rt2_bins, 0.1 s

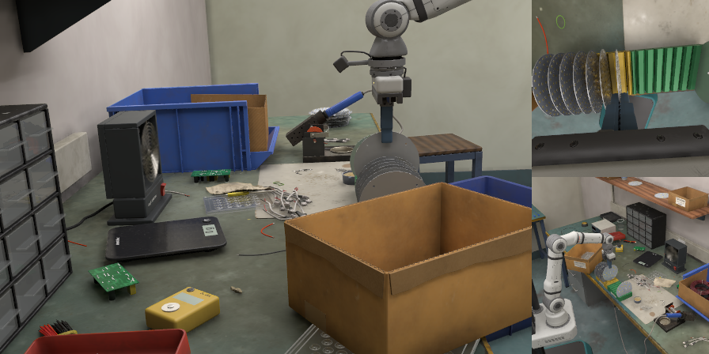R 484 177 932, 1 -1 -100, 30 -95 1, 1. Camera 250 1390 1201, 36 -89 -27, -93 -36 -5

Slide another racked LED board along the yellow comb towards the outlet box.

0 133 113 130 128 128 128 254
